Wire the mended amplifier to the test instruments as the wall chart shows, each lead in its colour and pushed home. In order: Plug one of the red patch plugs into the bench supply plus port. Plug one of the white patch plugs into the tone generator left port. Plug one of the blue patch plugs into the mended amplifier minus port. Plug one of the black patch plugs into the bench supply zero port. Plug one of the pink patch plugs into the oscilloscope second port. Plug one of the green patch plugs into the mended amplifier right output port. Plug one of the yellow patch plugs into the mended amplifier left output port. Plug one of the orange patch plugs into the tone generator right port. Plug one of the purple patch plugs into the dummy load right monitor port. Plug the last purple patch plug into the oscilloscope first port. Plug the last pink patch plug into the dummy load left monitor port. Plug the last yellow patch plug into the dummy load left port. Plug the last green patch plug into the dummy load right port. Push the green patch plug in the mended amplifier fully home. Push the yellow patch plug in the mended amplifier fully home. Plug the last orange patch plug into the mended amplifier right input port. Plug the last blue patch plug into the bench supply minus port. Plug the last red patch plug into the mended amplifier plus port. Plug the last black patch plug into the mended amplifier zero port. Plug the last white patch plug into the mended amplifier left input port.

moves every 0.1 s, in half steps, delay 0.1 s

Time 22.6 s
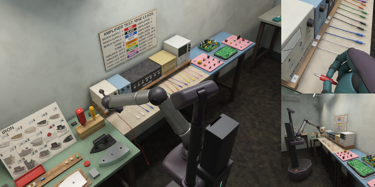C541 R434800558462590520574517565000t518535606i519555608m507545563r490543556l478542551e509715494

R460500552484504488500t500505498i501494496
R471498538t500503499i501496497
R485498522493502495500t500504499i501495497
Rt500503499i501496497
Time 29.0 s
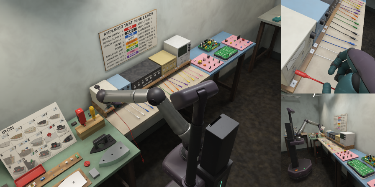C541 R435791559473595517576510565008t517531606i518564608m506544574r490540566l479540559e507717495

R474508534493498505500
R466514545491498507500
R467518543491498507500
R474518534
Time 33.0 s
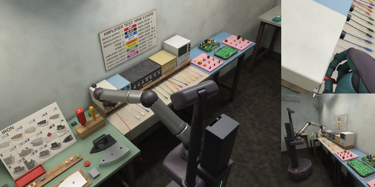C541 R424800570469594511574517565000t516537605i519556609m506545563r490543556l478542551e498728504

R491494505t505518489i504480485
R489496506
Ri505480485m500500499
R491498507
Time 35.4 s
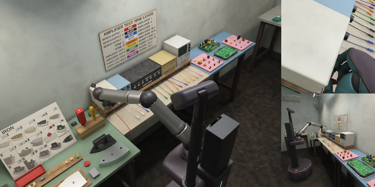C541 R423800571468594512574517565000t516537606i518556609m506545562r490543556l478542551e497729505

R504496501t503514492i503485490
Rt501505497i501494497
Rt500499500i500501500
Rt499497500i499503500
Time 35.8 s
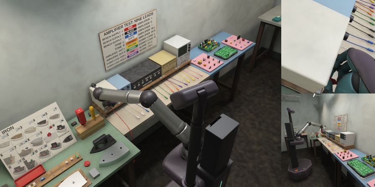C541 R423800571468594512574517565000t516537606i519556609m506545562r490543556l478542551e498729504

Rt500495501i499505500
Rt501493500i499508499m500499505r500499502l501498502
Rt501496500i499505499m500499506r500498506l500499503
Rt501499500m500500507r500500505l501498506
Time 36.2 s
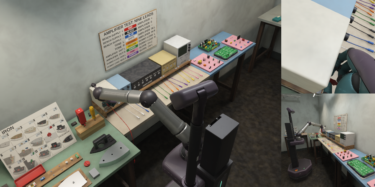C541 R423800571468594512574517565006t516532606i518562608m506544564r490542557l478541551e498729505

R506498497m500500506r500499503l500499503
R514492486i500499500m500500505r500500502
R525484475t501500500m500499503r500500502l500500502
R535474461502500500500m500500502r500500502e534460479
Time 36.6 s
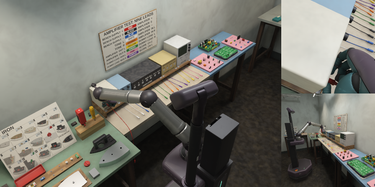C541 R424800571468594512574517565008t517531606i518564608m506544572r490541562l478539556e498728504

R542468452504500498500r500500502
R549460445507500493500r500500502l501500502
R551456443509500491500r500500502
R541464456r500499501
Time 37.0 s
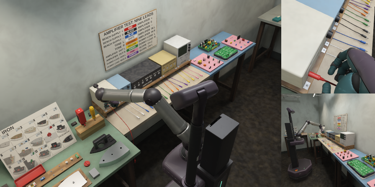C541 R431795563470594514574514566008t518531606i518564608m506544574r490541565l479539559e506719498

R525478475505500495500
R513490490
hold
hold
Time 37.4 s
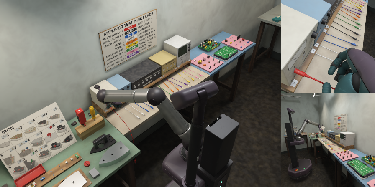C541 R434791559472595517575510566008t518531606i518564608m506544574r490540566l479539559e508717495

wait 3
R504500499498498498500
R508502499495496495500
R512506500491492493500
R514508502489488489500
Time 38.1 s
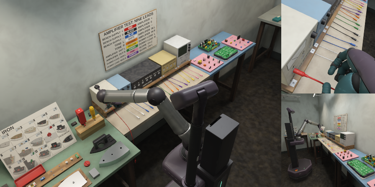C541 R435791559473595516574510566008t518531606i518564608m506544574r490540566l479539559e508717495

R518510502484484488500
R520510501482480484500
R524512501478478483500e502502512
R528514500475474481500e500502512
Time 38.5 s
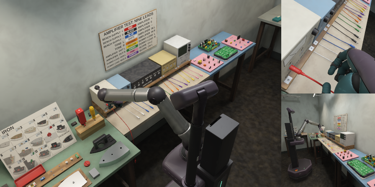C541 R438793558480598505569510572008t518531606i518564608m506544574r490540566l479539559e509717498

R533514502471470480500e502504514
R534514502469466478500e504504518
R536514499465460478500e505506522
R540514497461458479500e507504523
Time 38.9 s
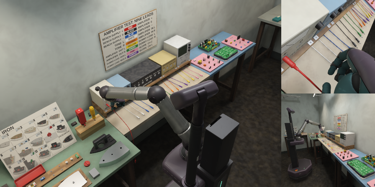C541 R442795558490599490559514579008t518531606i518564608m506544574r490540566l479539559e509717500

R542514497457454481500e507504523
R544512496456450484500e507506525
R546508496454446486500e510506527
R548506496452442488500e510506529
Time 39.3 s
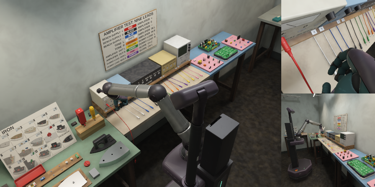C541 R448798557506595469541526587008t518531606i518563608m506544574r490540566l479539559e510718503

R548502496450438490500e512506529
R548500498449436495500e512506531
R548498498447434499500e512508531
R548494500446432505500e514508530
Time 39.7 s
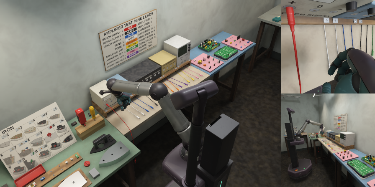C541 R456798556525583450515548587008t518531606i518563608m506544574r490540566l479539559e512718507

R551492501447428509500e516508530
R549488506449428515500e518506532
R549488508450426519500e518506532
R548486510453426524500e518506532
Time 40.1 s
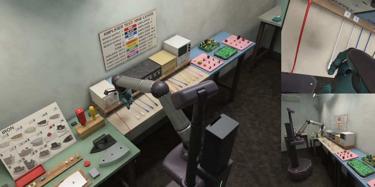C541 R465796556546567441480572566008t518531606i518563608m506544574r490540566l479539559e515719513

R546488512453426528500e518508530
R544486514458426534500e520508530
R543488517461428537500e520508530
R541486519465430541500e522506527
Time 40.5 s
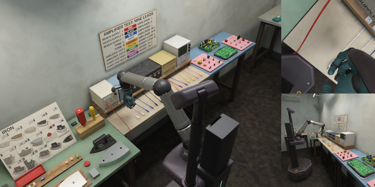C541 R472795557558560445452580537008t518531606i518563608m506544574r490540566l479539559e517720516

R539488521467432543500e520508528
R537488523471434544500e520508528
R533490524474436546500e519508526
R531492524478440547500e519508524
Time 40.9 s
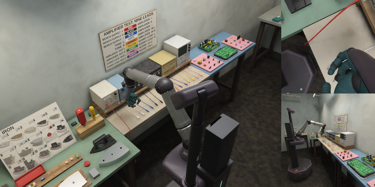C541 R478793562563566458426567495008t518531606i518563608m506544574r490540566l479539559e522721521

R529494524482444547500e519506524
R525494523484448546500e519506522
R523494521488452546500e519506520
R521494521490454544500e516506518
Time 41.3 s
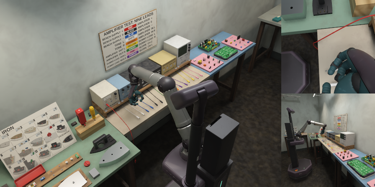C541 R482792565557576468418548468008t518531606i518563608m506544574r490540566l479539559e524722524

R519494520493458541500e516506516
R516494518495464537500e514506514
R512496517496468535500e514506512
R510496513498472531500e511504511
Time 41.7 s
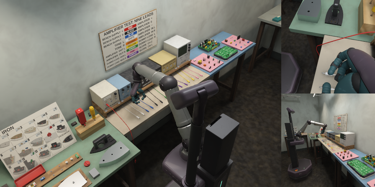C541 R484792569544587477420525445008t518531606i518563608m506544574r490540566l479539559e527722527

R509496511497476527500e509504511
R507496509499482522500e507504509
R507496507498486516500e505504507
R505496505500490512500
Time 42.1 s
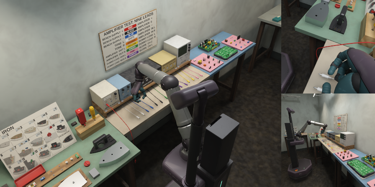C541 R485792571533592481425513435008t518531606i518563608m506544574r490540566l479539559e529723528

hold
hold
hold
hold
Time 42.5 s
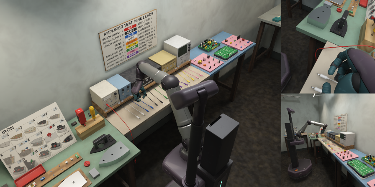C541 R485792572530593482427510432008t518531606i518563608m506544574r490540566l479539559e529723528

R495534507
R490570513
R484602520
R481612521
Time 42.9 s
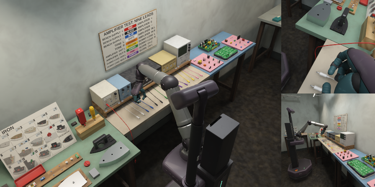C541 R484798573531593481427510432008t518531606i518563608m506544574r490540566l479539559e528725530

R481614521
R482610520
R488580516
R493546509
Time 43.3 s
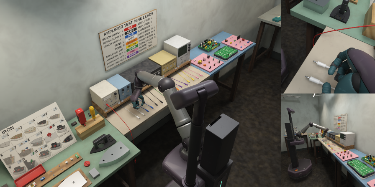C541 R481817577531593481427510432008t518531606i518563608m506544574r490540566l479539559e524735538

hold
hold
hold
hold
R510508485
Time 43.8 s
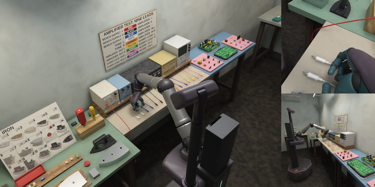C541 R480819578531593482427510432008t518531606i518563608m506544574r490540566l479539559e523736538

R518516471
R524522465
R522526467500498500500
R515526476
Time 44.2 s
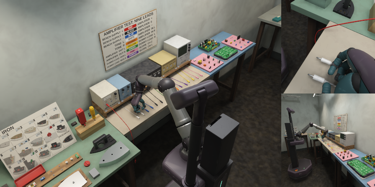C541 R482822574531593482427510432008t518531606i518563608m506544574r490540566l479539559e525734537

R510526485
R505524491
R503520496e490508501
R502514498
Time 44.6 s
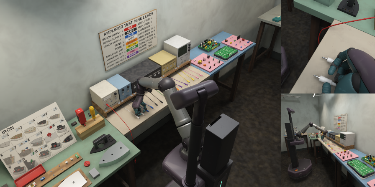C541 R484826572531593482428510432008t518531606i518563608m506544574r490540566l479539559e525733536

hold
hold
hold
hold
Rt500505500i501496500
